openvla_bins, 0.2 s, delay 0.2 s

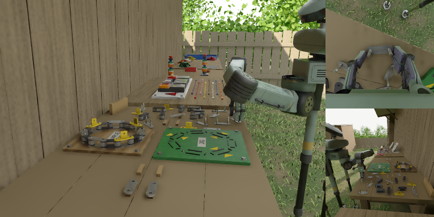R 351 33 1412, -1 97 25, 20 24 -95, 72. Base. Camera 412, 0 -97 -25

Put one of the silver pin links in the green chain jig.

128 128 128 128 128 128 105 128 128 128
